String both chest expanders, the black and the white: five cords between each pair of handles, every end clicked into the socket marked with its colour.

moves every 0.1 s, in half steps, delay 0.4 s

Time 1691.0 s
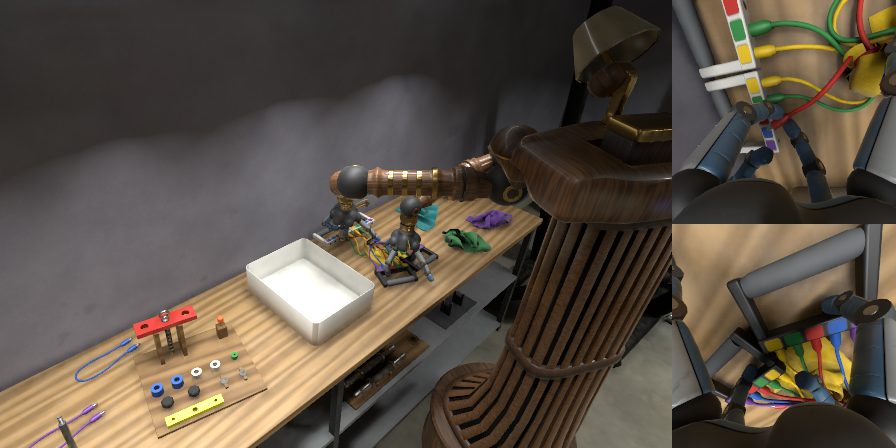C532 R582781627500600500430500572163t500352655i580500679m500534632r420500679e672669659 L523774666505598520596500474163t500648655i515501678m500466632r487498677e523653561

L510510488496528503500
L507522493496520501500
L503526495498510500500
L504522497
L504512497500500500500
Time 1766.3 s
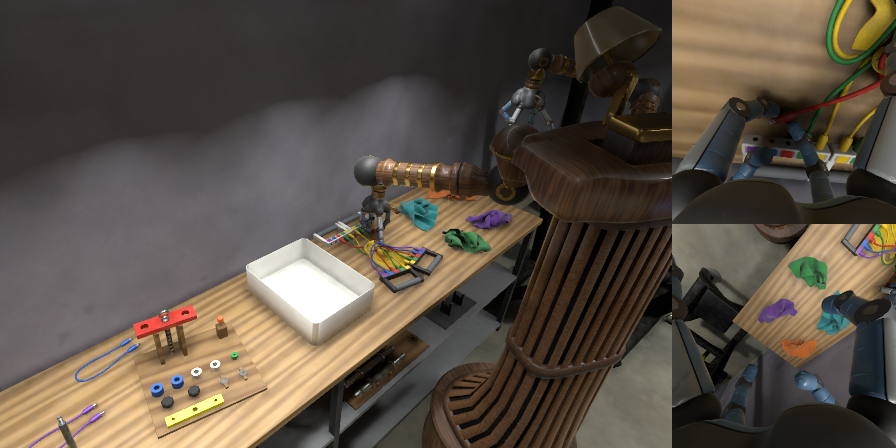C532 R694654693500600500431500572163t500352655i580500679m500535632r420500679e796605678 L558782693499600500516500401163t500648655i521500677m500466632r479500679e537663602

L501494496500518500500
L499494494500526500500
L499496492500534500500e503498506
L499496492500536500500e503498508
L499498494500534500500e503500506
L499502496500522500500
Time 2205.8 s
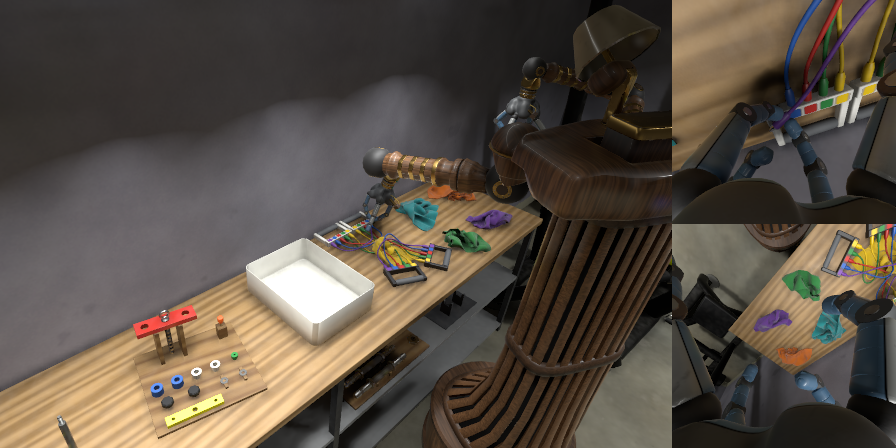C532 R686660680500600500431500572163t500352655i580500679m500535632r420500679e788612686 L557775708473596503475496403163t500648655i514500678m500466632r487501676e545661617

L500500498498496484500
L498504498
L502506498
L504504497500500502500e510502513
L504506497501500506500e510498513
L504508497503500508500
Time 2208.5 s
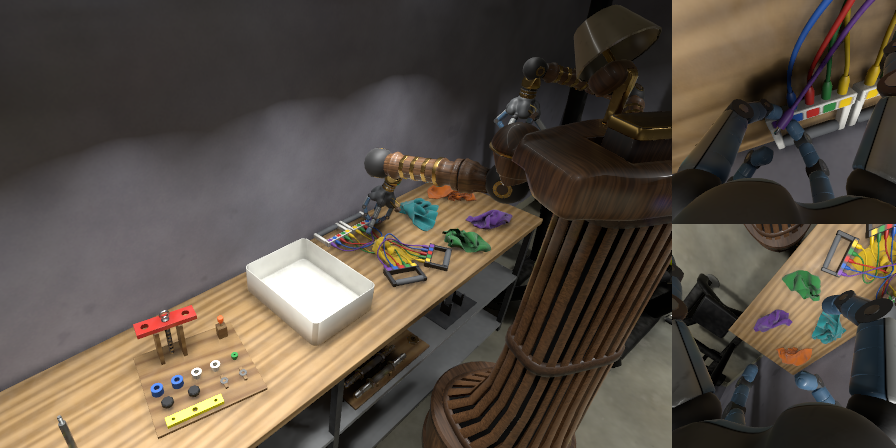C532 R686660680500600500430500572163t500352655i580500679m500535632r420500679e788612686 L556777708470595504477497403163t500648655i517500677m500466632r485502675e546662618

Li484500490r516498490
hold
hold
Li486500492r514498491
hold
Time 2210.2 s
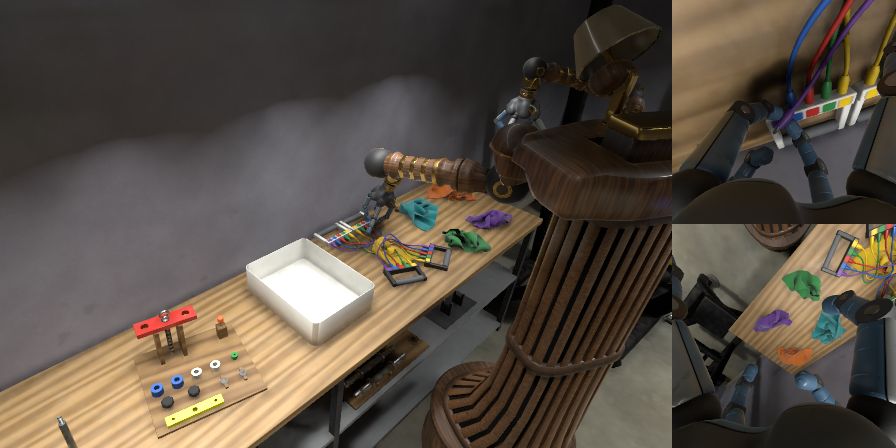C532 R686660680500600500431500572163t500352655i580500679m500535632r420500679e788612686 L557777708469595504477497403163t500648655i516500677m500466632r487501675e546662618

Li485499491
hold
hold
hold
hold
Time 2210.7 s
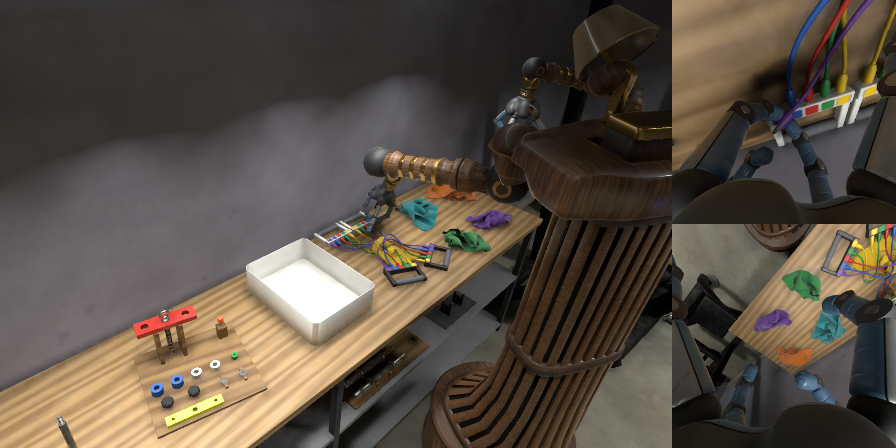C532 R686660680500600500431500572163t500352655i580500679m500535632r420500679e788612686 L557775708470595504477497403163t500648655i515500676m500466632r487500676e546661617

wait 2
L503496495500490498500
L507496493499480496500
L513496492501472496500e512512512
L515496490501464494500e512512512
L514498488501462494500e509514507
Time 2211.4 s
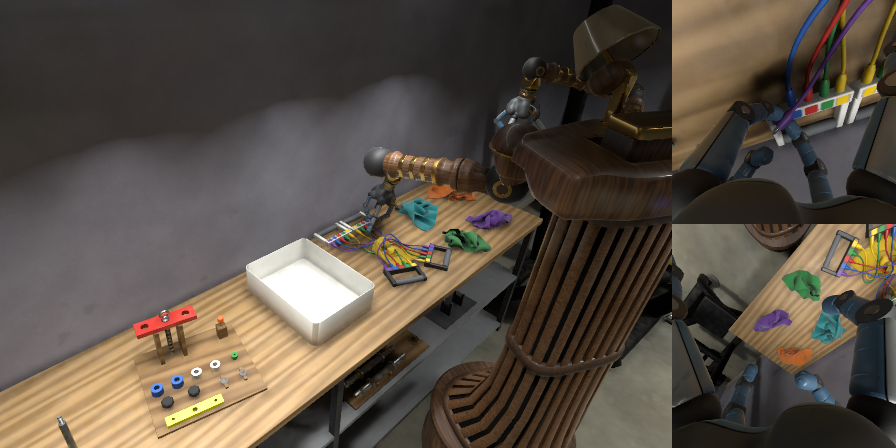C532 R686660680500600500431500572163t500352655i580500679m500535632r420500679e788612686 L557775708470595504478497402163t500648655i515500676m500466632r487500676e546661617

L515498490501464492500e509516507
L513496490501464492500
L512496488499462494500
L514496488499462494500
L517496489501464492500
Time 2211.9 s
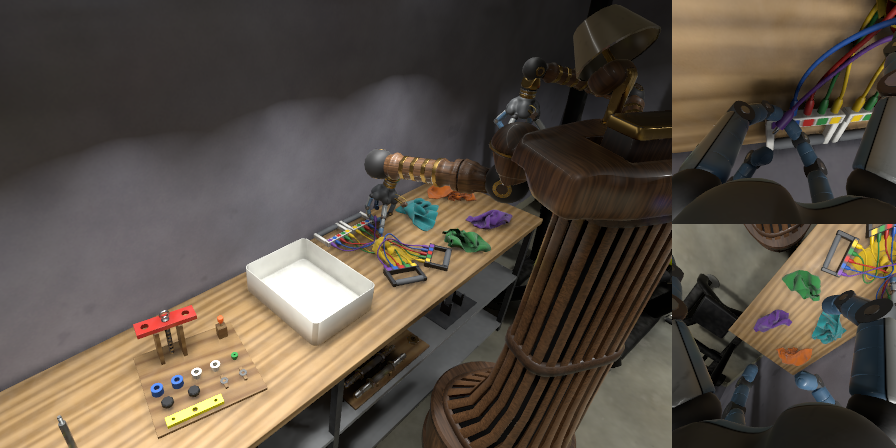C532 R686660680500600500431500572163t500352655i580500679m500535632r420500679e788612686 L560775706476597496509498400163t500648655i515500676m500466632r487500676e547663618

L513498490501464492500e504514501
L513500490501466494500e504510501
L511512492501474496500
L507526493499484496500
L503530495500492498500
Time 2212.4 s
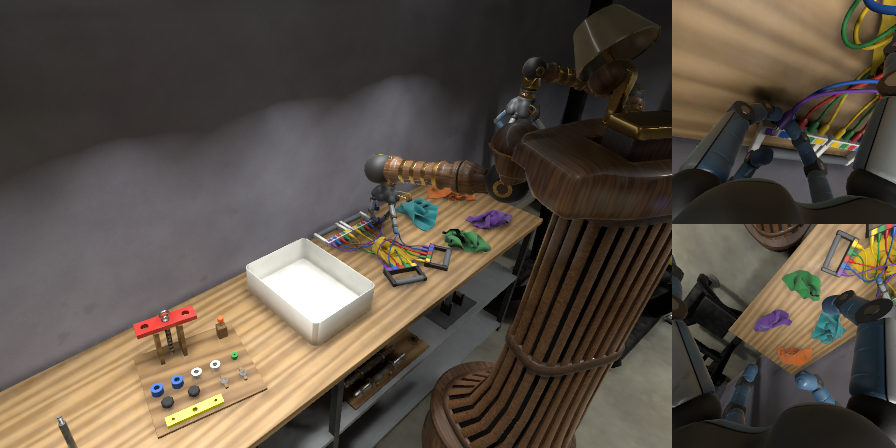C532 R686660680500600500431500572163t500352655i580500679m500535632r420500679e788612686 L564774703486598489544496410163t500648655i515500676m500466632r487500676e547667617

L502522500
L502512498
hold
hold
hold
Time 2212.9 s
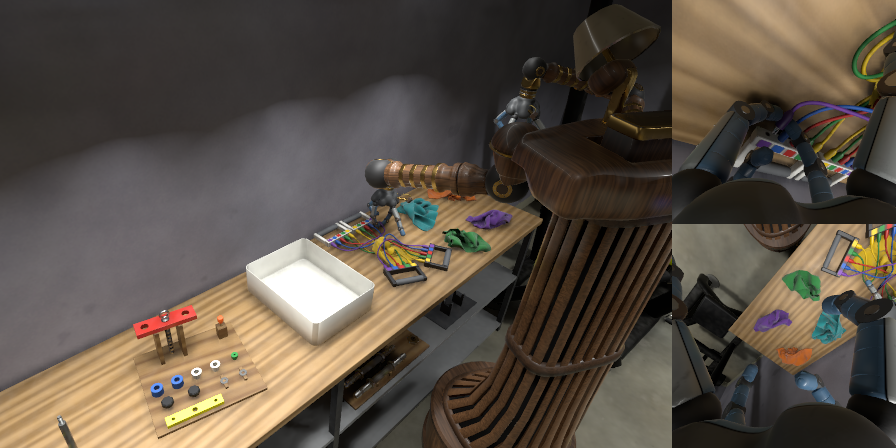C532 R686660680500600500431500572163t500352655i580500679m500535632r420500679e788612686 L566780702491599487559494420163t500648655i515500676m500466632r487500676e548672616

hold
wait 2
L502484500
L502470500500502500500
L500468502500514500500e499480506
L499474508502528500500e502482512
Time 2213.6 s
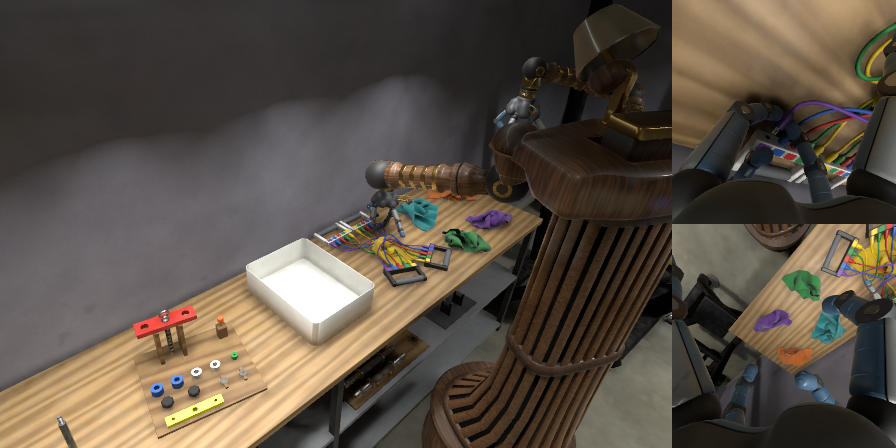C532 R686660680500600500431500572163t500352655i580500679m500535632r420500679e788612686 L566781702491599487559495419163t500648655i515500676m500466632r487500676e548673616

L498482512502536498500e504488512
L498492512500540498500e508494513
L496498515502542498500e508498511
L496498515502544498500e505496507
L496498513502544500500
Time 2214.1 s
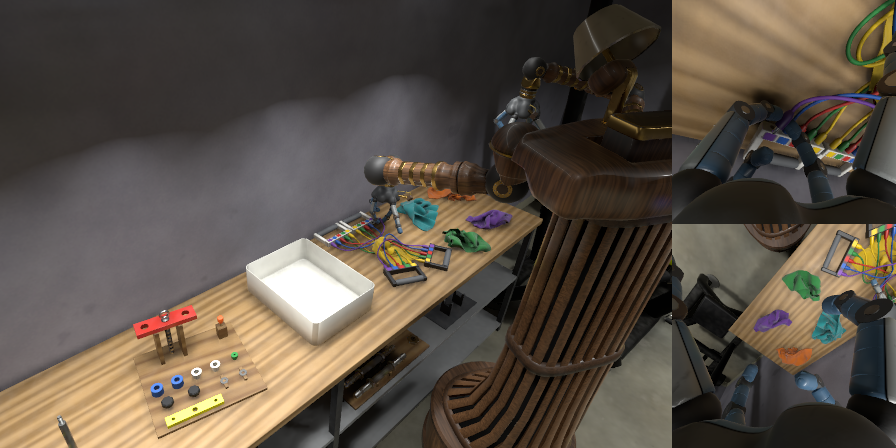C532 R686660680500600500431500572163t500352655i580500679m500535632r420500679e788612686 L566775703490599489546495411163t500648655i515500676m500466632r487500676e547669616

L498496514502542500500
L498496514502542498500
L496498513502542498500
L496500513502542500500e505498507
L498498514502542500500e505494505
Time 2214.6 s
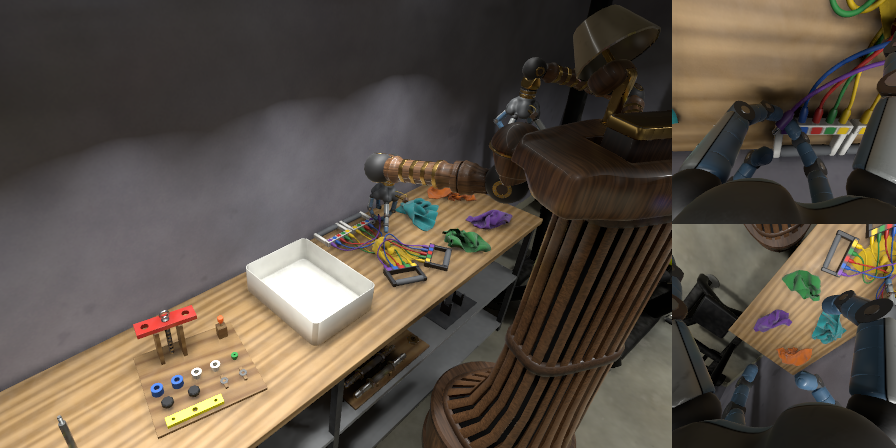C532 R686660680500600500431500572163t500352655i580500679m500535632r420500679e788612686 L564775708488599495506495400163t500648655i515500676m500466632r487500676e547666617

L498496514502542498500e505498505
L496498513502542498500e505502505
L496498513502542498500e505504505
L496498513502540500500e505502503
L498502510502530500500
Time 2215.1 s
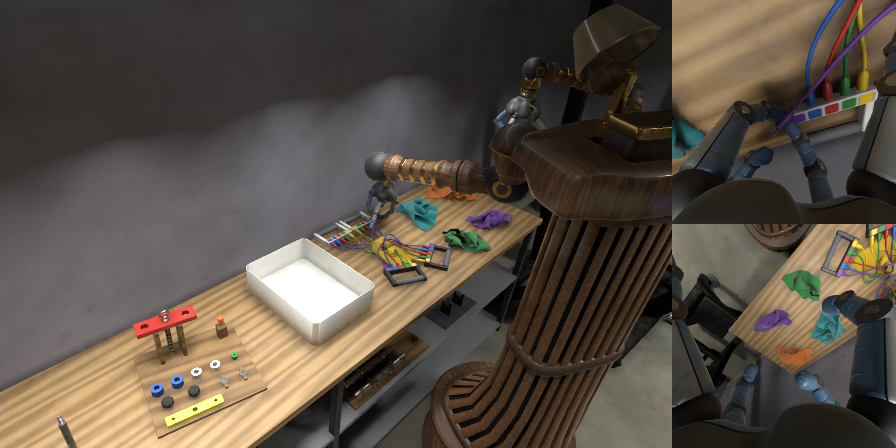C532 R686660680500600500431500572163t500352655i580500679m500535632r420500679e788612686 L563775713489599501461497408163t500648655i515500676m500466632r487500676e547665618

L499506506502518500500
L502504500502508500500
hold
hold
L502498500500500500500
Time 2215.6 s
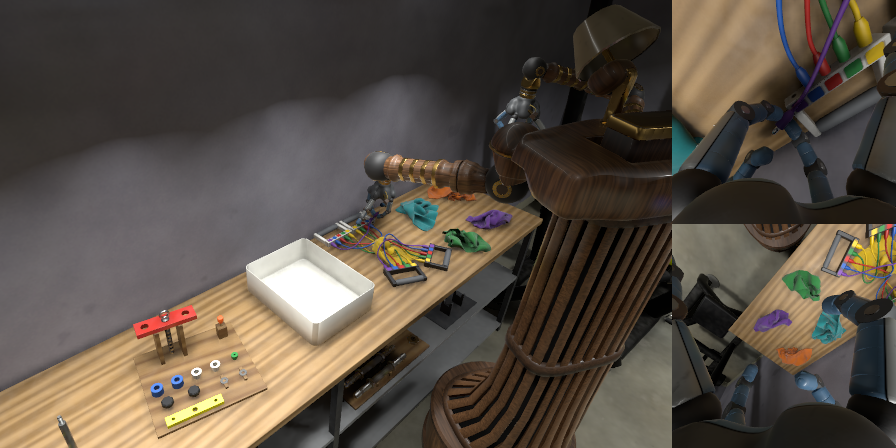C532 R686660680500600500431500572163t500352655i580500679m500535632r420500679e788612686 L562776716491599505435498424163t500648655i515500676m500466632r487500676e547665618

hold
L502498498
hold
hold
hold
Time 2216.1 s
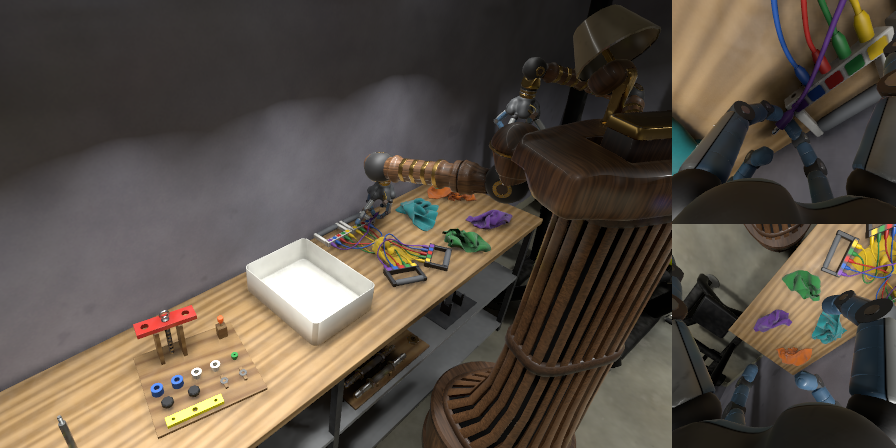C532 R686660680500600500431500572163t500352655i580500679m500535632r420500679e788612686 L562776717492599506433499426163t500648655i515500676m500466632r487500676e547666617

hold
L502502498
L502504498
L502504500
L502504500
L502502498
hold
L500498498
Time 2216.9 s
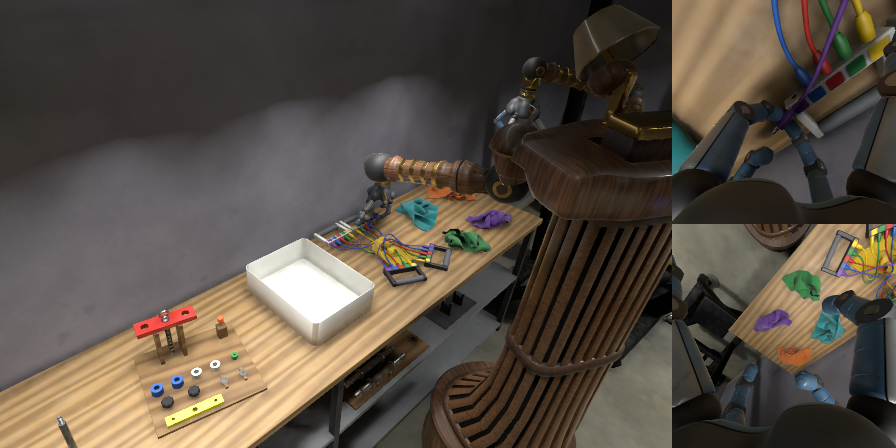C532 R686660680500600500431500572163t500352655i580500679m500535632r420500679e788612686 L562777716492599506433499426163t500648655i515500676m500466632r487500676e547666617

hold
hold
hold
hold
hold
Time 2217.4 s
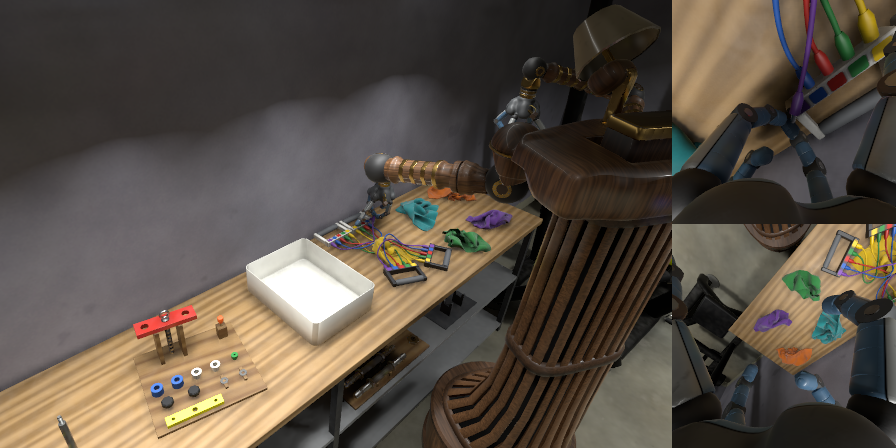C532 R686660680500600500431500572163t500352655i580500679m500535632r420500679e788612686 L562778717492599506433499426163t500648655i507500672m500466632r492500673e547667618

hold
L502492498
L502486498
L502484498
L502486498
L502490500
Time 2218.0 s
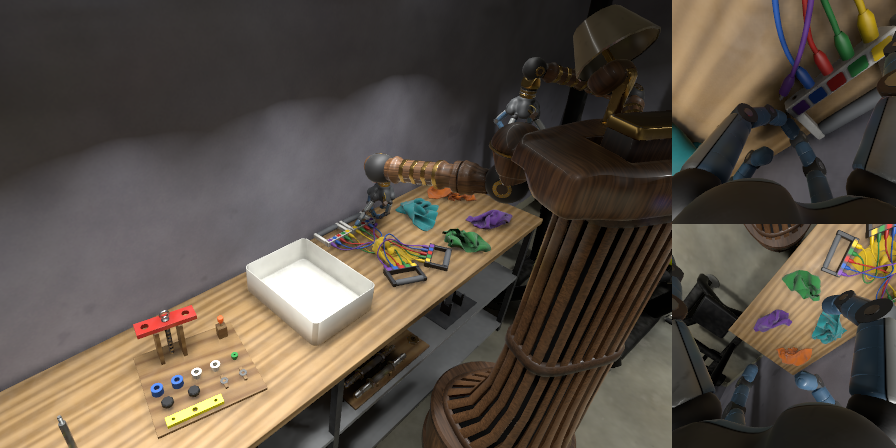C532 R686660680500600500431500572163t500352655i580500679m500535632r420500679e788612686 L562778717492599506433499426163t500648655i507500672m500466632r492500673e547667618

hold
hold
hold
Li515500507r488500506
hold
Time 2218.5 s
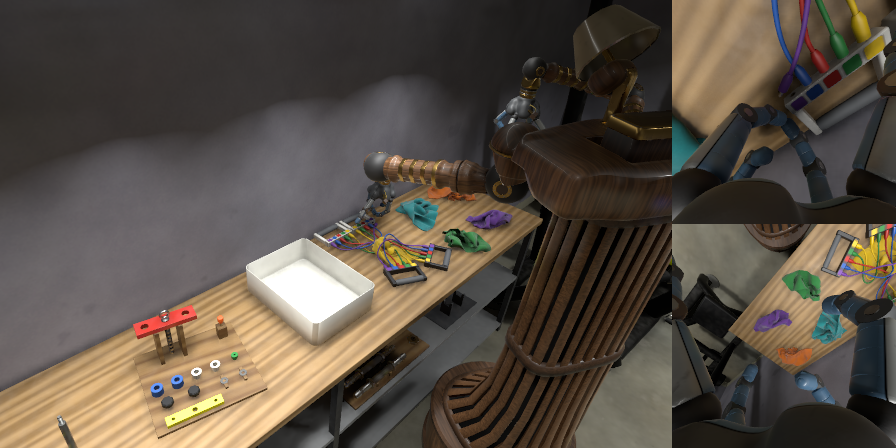C532 R686660680500600500431500572163t500352655i580500679m500535632r420500679e788612686 L562775717492599506433499426163t500648655i507500672m500466632r492500673e547665617

hold
hold
L502498498
hold
hold
hold
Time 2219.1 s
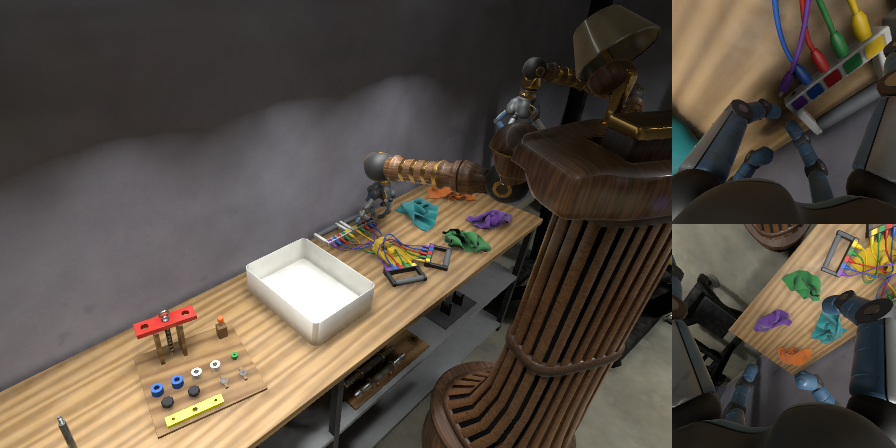C532 R686660680500600500431500572163t500352655i580500679m500535632r420500679e788612686 L562775717492599506433499426163t500648655i520500678m500466632r482500678e547665617

hold
L502498486496494499500
L502498473492484499500
L503498465488478500500
L504498461486474498500e507498509
L504500459486472498500
L503502463488476498500
L502508475492486497500
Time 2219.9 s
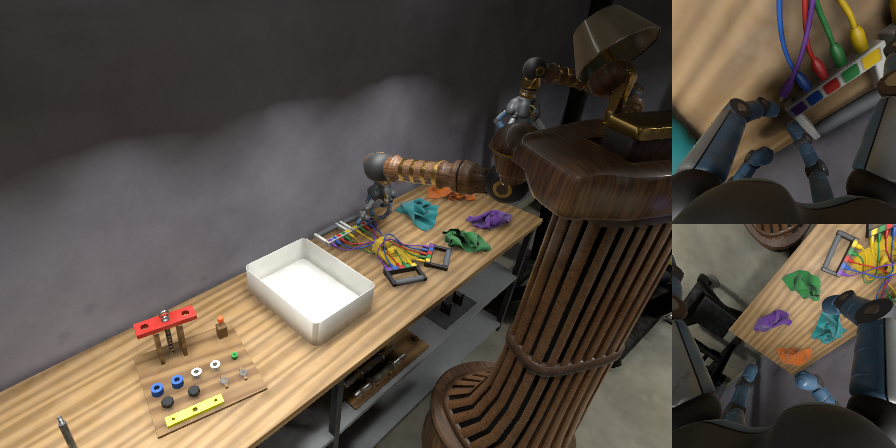C532 R686660680500600500431500572163t500352655i580500679m500535632r420500679e788612686 L562775714492600502438497422163t500648655i522500679m500466632r480500678e546666617

L502514490496494499500
L505514495
L506512497
L506510497
L509510495r498500502
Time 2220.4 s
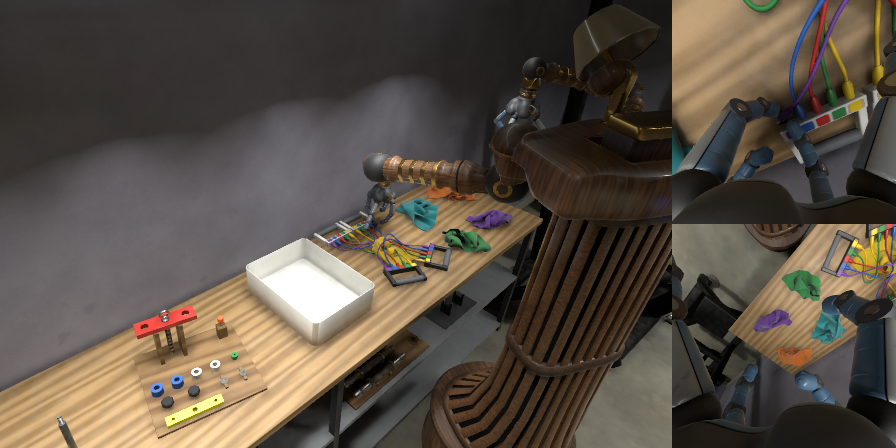C532 R686660680500600500431500572163t500352655i580500679m500535632r420500679e788612686 L563776704495599490456489411163t500648655i522500679m500466632r480500678e546666616

L511510494r495499503
L513510492r494498504
L515510492r493497504
L515510492r493496503
L517510489r495495502
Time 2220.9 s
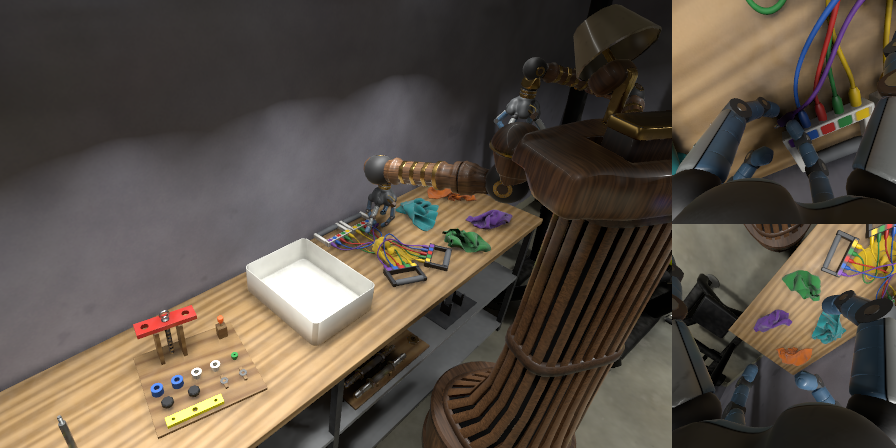C532 R686660680500600500431500572163t500352655i580500679m500535632r420500679e788612686 L565780703495599489457488411163t500648655i522500679m500466632r482501678e547669617

L517504489r498496499e505500507
L519504489r503497497
L521504489r508499495
L517502489r512503494
L513500492r511505496
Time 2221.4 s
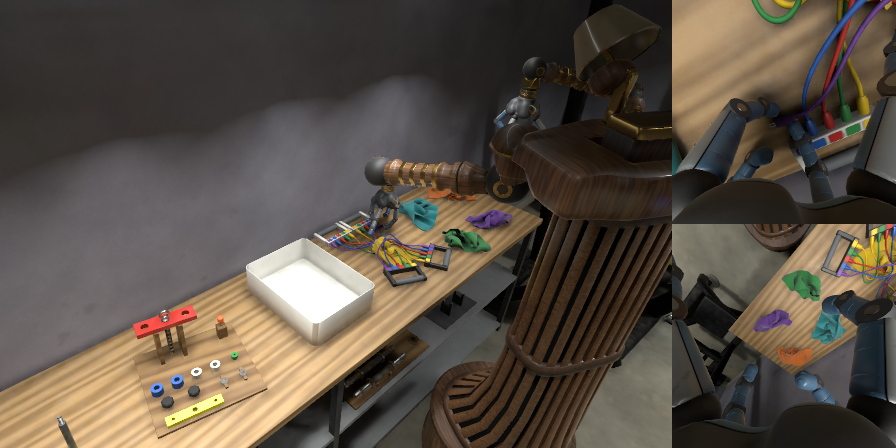C532 R686660680500600500430500572163t500352655i580500679m500535632r420500679e788612686 L568781702494599490457488411163t500648655i522500679m500466632r476499681e547669616

Li502501501r502503500
Li504501502r496501503
Li505502502r491499505
Li506502503r495499503
Li506501503r498499501
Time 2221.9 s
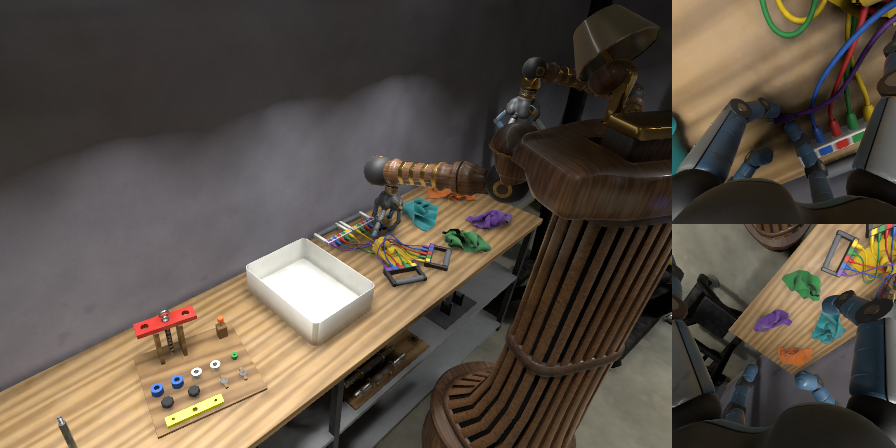C532 R686660680500600500431500572163t500352655i580500679m500535632r420500679e788612686 L572782700495599489456488411163t500648655i521500678m500466632r485500676e547669616

L502500498r498499501
Li504499502r497499500
Li504498502
Li503497501
Li502496501r500501500
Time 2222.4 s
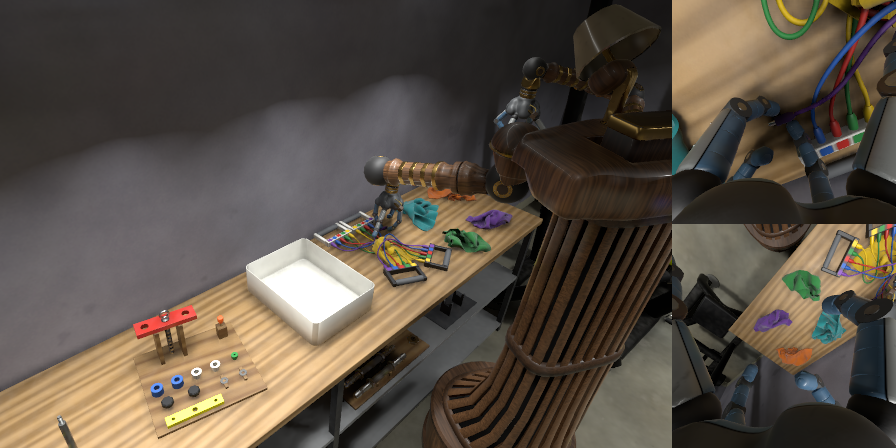C532 R686660680500600500431500572163t500352655i580500679m500535632r420500679e788612686 L572782700495599489456488411163t500648655i523501679m500466632r481500679e547669616

L502500498r501501500
L502492500i501496501r503501500
L502484500r502500500
L500474502500502500500i499501499
L500468502502506500500i498503499
L501466506506518497500
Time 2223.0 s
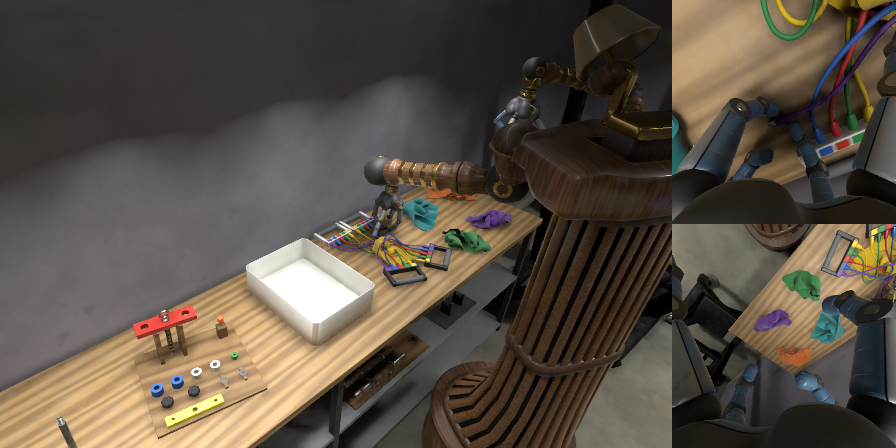C532 R686660680500600500430500572163t500352655i580500679m500535632r420500679e788612686 L572782699495599489456488411163t500648655i523499679m500466632r479500679e547669616

L503470510507530495500
L506474511509534493500e493488495
L508476513509534493500
L503480510507526495500
L503486506506516497500
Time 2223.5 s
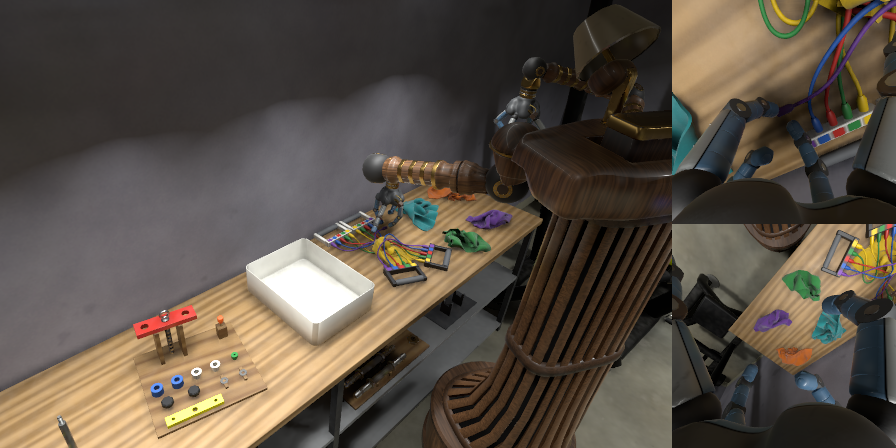C532 R686660680500600500431500572163t500352655i580500679m500535632r420500679e788612686 L572774701496600492447491415163t500648655i522499679m500466632r481500679e544665614

L502492502504508497500
hold
L502498498
hold
hold
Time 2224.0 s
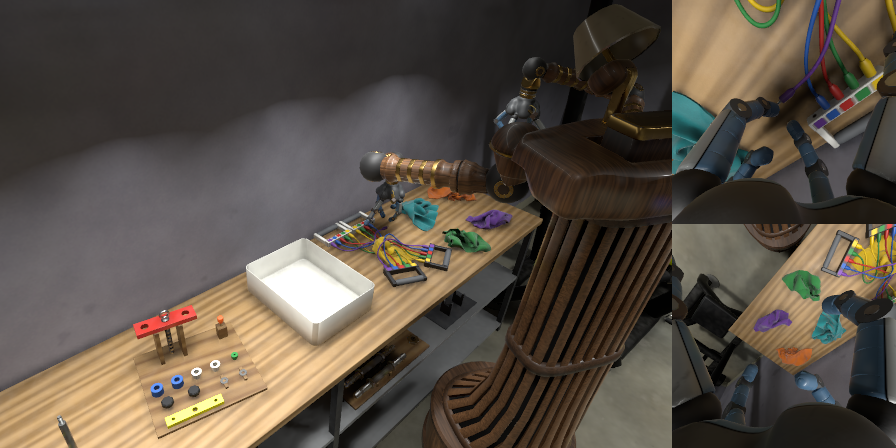C532 R686660680500600500431500572163t500352655i580500679m500535632r420500679e788612686 L573770704499600499429499430163t500648655i522499679m500466632r481500679e542663612

hold
hold
Li498501500
hold
hold
hold
Li499500500
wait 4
L499508492
L496520484498500502500
L495530477
L494536475498502502500e504518501
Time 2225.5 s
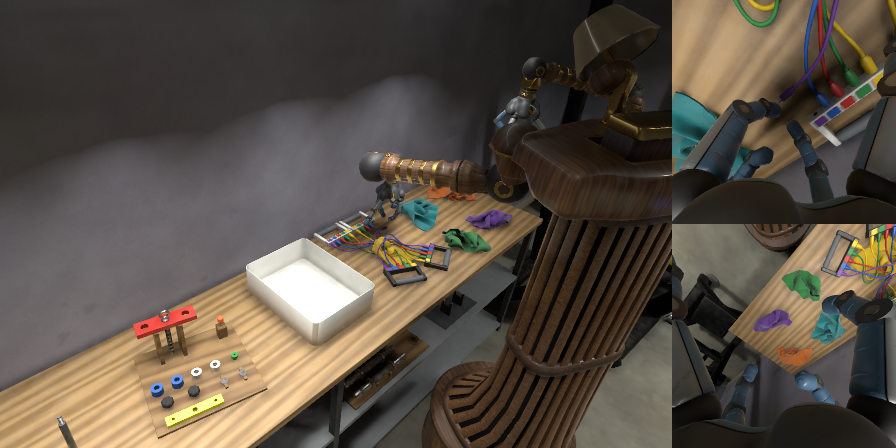C532 R686660680500600500431500572163t500352655i580500679m500535632r420500679e788612686 L573770704500600500428500431163t500648655i520500679m500466632r481500679e542663611

L495538481498502502500e507516505
L496534488498500502500
L499524494
L501514496
L502504498
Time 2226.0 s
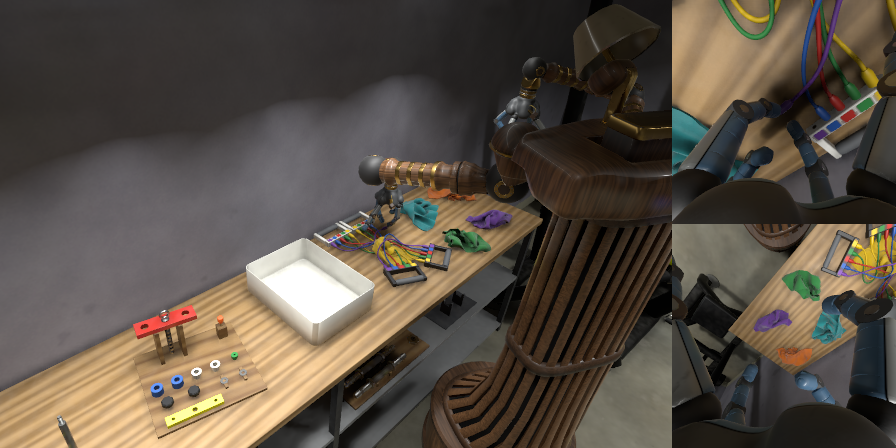C532 R686660680500600500430500572163t500352655i580500679m500535632r420500679e788612686 L572776700499600498428498431163t500648655i520500679m500466632r481500679e541666609

Lr499500500
Li501499500
Lr498500501
Li502499501
Li502499502
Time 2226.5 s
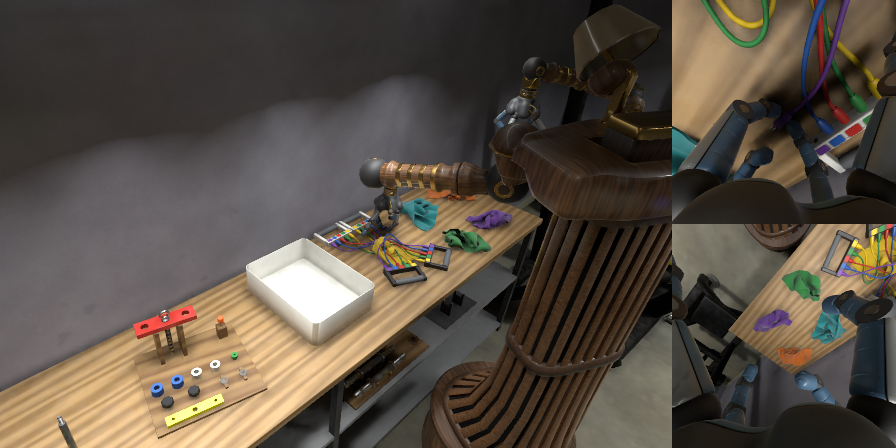C532 R686660680500600500431500572163t500352655i580500679m500535632r420500679e788612686 L571782699498600498428497431163t500648655i519500679m500466632r481500679e542668610

Lr497500502
hold
hold
Li487500494r513500495
hold
Li488500494r512500495
Lr507500497
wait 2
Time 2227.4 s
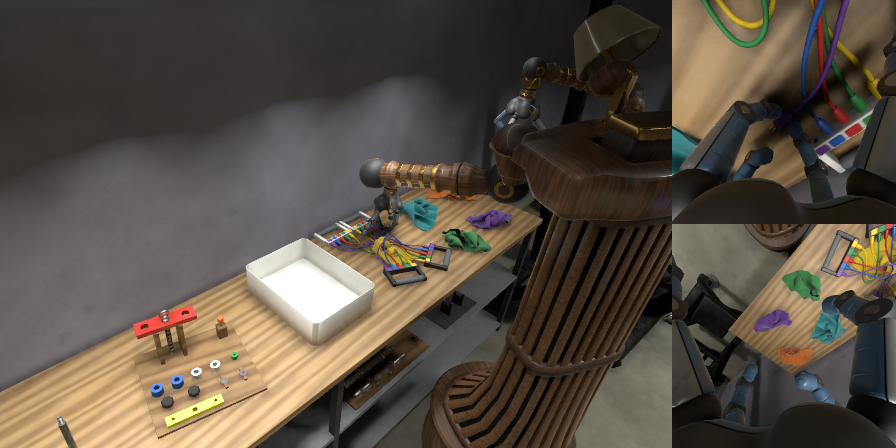C532 R686660680500600500431500572163t500352655i580500679m500535632r420500679e788612686 L571782699498600498428497431163t500648655i515500677m500466632r485500677e542669610

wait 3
L502492498
L502484498
L502478498
L502478498
L502486498
